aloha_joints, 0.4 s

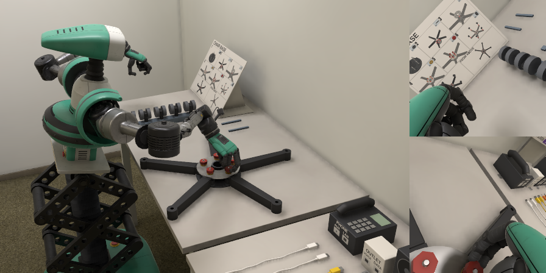R joints 122 70 -118 127 55 -92 115, 479 -315 64, 2 2 -100, 55 -83 0, 21, tips 13 29 124, 24 65 125, 5 65 124, -10 42 56, -22 42 51. L joints 111 123 -80 124 104 -69 -14, 356 462 183, 1 1 -100, -97 26 -1, 21, tips 17 -22 107, 17 -72 108, 7 -44 75, -9 -40 66, -22 -39 60. Torso joints 166. Base. Camera -115 -1652 954, 31 83 -46, 93 -37 -3
[1.931, 2.144, -1.392, 2.168, 1.813, -1.207, -0.238, 0.22, 0.017, -0.022, 0.107, 0.017, -0.072, 0.108, 0.007, -0.044, 0.075, -0.009, -0.040, 0.066, -0.022, -0.039, 0.060, 2.135, 1.220, -2.052, 2.208, 0.965, -1.609, 2.006, 0.21, 0.013, 0.029, 0.124, 0.024, 0.065, 0.125, 0.005, 0.065, 0.124, -0.010, 0.042, 0.056, -0.022, 0.042, 0.051, 0.166, 0.000, 0.000, 0.000]

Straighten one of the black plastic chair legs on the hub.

[1.927, 2.142, -1.401, 2.168, 1.808, -1.200, -0.237, 0.22, 0.016, -0.022, 0.107, 0.017, -0.071, 0.108, 0.006, -0.044, 0.075, -0.010, -0.040, 0.065, -0.021, -0.039, 0.059, 2.035, 0.931, -1.968, 1.835, 1.411, -1.923, 2.750, 0.06, 0.019, 0.053, 0.116, 0.022, 0.055, 0.122, 0.005, 0.055, 0.120, -0.011, 0.042, 0.057, -0.021, 0.041, 0.052, 0.168, 0.000, 0.000, 0.000]
